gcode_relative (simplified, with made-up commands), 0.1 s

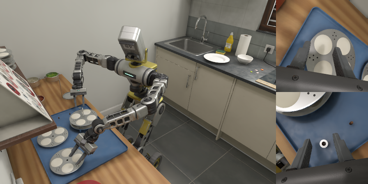R 377 -249 58, 32 38 -87, 77 -64 0, 43. L 719 150 91, 62 -24 -75, 0 -95 31, 46. Base. Camera 1098 818 931, -68 -51 -52, -61 79 3

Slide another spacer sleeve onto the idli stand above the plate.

T1 G91 G1 X1.0 Y-0.8 Z-9.1
